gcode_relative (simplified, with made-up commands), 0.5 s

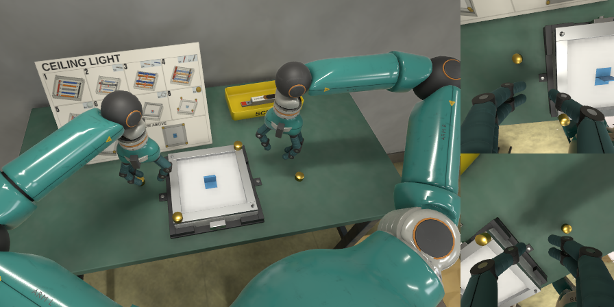R 444 -160 104, 1 -1 -100, -71 -70 0, 35, tips 0 -26 146, 12 25 147, -12 26 147. L 497 173 104, 0 -1 -100, -39 -92 1, 34, tips 0 26 145, 12 -25 147, -12 -25 146. Base. Camera 65 158 738, 53 -25 -81, -41 -91 1

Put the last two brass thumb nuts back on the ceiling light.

T1 G91 G1 X-46.1 Y-41.2 Z-34.9 A0.5 B0.4 C42.5 S35.1
T2 G91 G1 X59.5 Y16.1 Z-39.1 A-0.4 B0.4 C37.6 S34.3
